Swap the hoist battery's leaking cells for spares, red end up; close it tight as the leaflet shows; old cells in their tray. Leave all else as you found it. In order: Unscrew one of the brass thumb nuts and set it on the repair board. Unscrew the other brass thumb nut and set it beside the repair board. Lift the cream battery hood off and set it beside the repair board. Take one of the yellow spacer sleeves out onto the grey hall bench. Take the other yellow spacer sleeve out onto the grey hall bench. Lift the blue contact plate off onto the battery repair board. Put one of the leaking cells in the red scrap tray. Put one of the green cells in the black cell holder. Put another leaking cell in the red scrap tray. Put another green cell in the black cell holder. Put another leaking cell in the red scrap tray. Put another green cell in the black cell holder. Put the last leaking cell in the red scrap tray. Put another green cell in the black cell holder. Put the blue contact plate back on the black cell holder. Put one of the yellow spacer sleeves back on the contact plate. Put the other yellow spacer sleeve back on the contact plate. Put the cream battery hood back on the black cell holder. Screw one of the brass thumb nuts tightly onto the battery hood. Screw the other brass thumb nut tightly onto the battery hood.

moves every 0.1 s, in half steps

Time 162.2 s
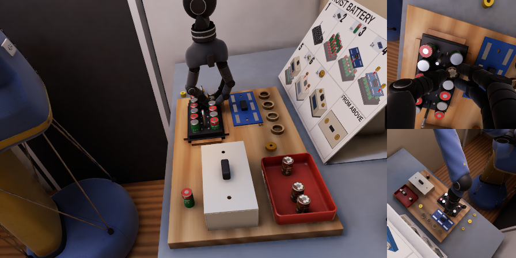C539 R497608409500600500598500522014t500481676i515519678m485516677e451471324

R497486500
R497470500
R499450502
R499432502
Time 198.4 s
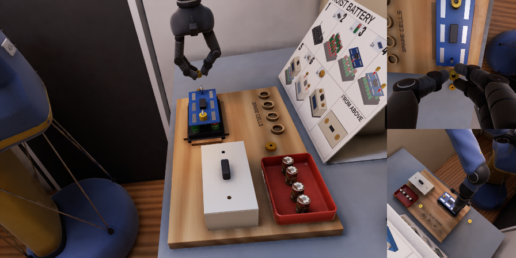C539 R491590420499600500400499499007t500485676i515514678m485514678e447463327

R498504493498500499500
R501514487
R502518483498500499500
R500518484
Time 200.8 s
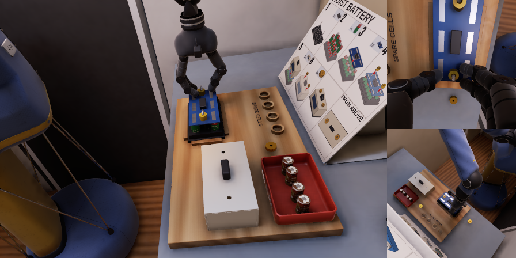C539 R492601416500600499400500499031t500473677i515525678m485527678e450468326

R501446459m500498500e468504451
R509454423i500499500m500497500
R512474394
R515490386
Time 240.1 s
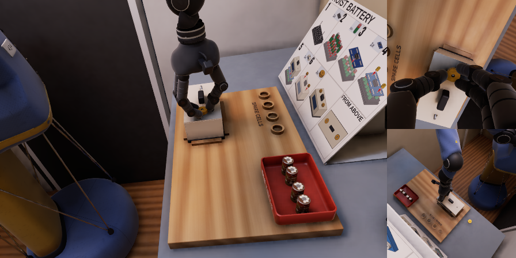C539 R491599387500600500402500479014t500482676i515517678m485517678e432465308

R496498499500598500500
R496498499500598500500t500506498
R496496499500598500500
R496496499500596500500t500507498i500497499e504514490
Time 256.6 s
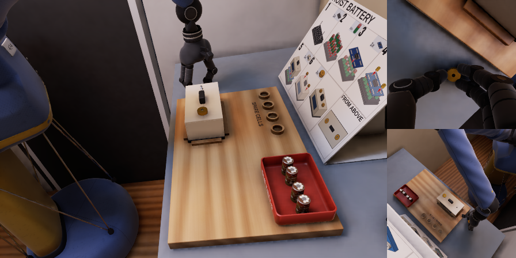C539 R488623450500600499416500446014t500482676i515519677m485517677e471474362

Rm500496499
R497498500m500497499
Rt500506498
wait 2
R498472499500496500500
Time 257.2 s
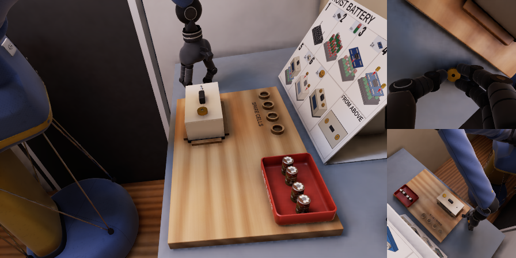C539 R488623449500600499416500446014t500482676i515519678m485517677e471474362

R498444493500486500500
R498432477500458500500
R499432462500430500500e463468452
R500434455500418500500e461470447
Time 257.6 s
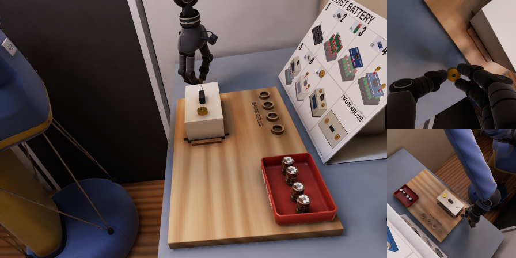C539 R489609443500600500442500418014t500482676i515519678m485517677e464466355

R499440452497418500500e458468453
R500442455497418500500e459470459
R500448455497414500500
R500454455499414502500
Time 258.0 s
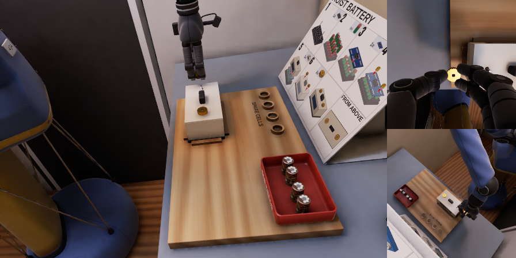C539 R489598433500600500503500400014t500482676i515519678m485517677e454459344

R500462455499416502500
R499472452498416499500
R499480452498414499500e473492464
R498482453497414500500e476496466
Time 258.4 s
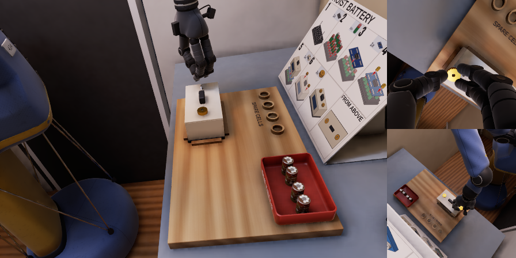C539 R489592422500600500562500422014t500482676i515519678m485517677e446455336

R501484453497414500500e474494469
R500486457499422502500e475494473
R499488467500438500500
R499492480498460499500
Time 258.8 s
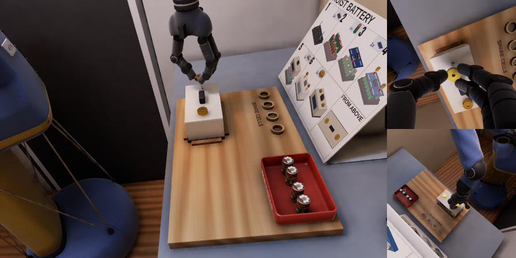C539 R489590414500600500593500464014t500482676i515519678m485517677e440454329

R498496490498482499500
hold
hold
hold
R498504509
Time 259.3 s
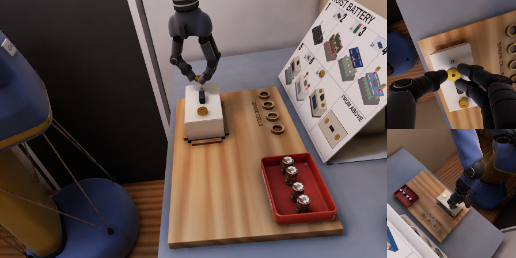C539 R490590413500600500595500468014t500482676i515519678m485517677e439453329

R498512514499502502500
R498516517
R497516516
R496516507
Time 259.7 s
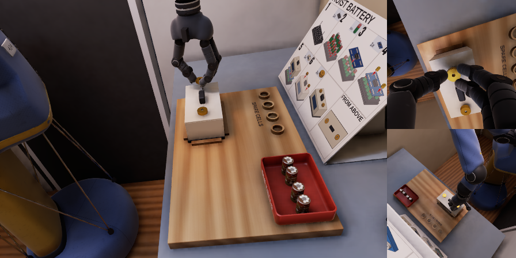C539 R490594416499600499594501467014t500482676i515519678m485517677e442454333

R497514503
R497514500
R497514500
Ri500494498
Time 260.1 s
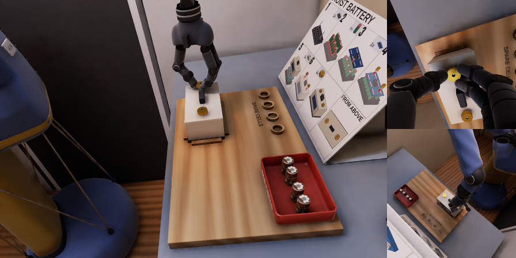C539 R490598416499600499594500467014t500482675i515519678m485517677e444455334

hold
hold
hold
R497498503500524500500
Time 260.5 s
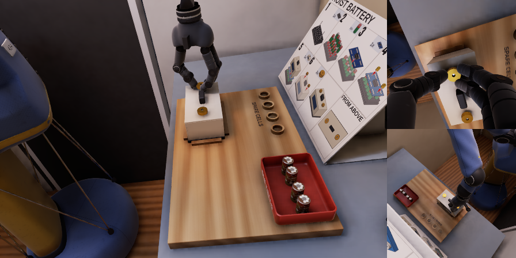C539 R490598417499600499594500465014t500482675i515519678m485517677e445455333

R497498503501552498500
R499498504501574498500
R499498504500588500500e515522492
R499498504500596500500
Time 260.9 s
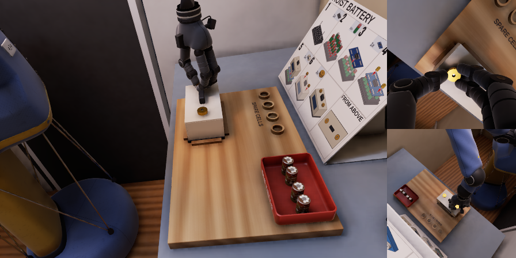C539 R490598417499600500558500418013t500482675i515519678m485517677e446458332

R499498504500598500500
R500498503500596500500e512524489
R500498503500596500500
R500498503501598498500
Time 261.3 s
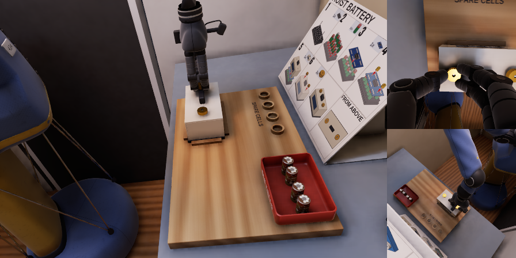C539 R491598418499600499488499401013t500483675i515519678m485518677e448462330

R502498501500598497500e512524486
R500498500500596500500
R500498500500596500500
R498498499500598500500
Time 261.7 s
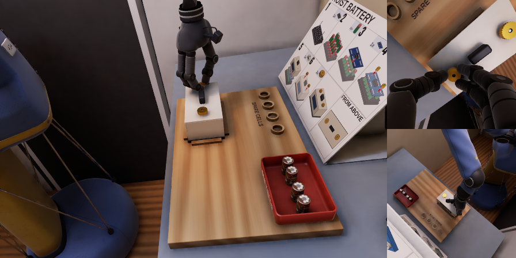C539 R491598417499600499425499434013t500483675i515519678m485518678e450465328

R498498499501598498500e507526485
R498498499501598498500
R498498499500596500500
R498498499500596500500e509522489
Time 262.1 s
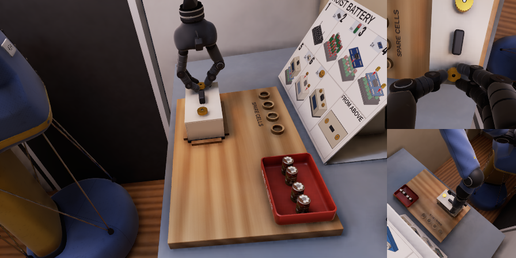C539 R492598417499600499400499502013t500482675i515518678m485518677e450469326

R497498497500596500500
R497498497500598500500
R497498497500598500500e506520490
R496496499498596499500
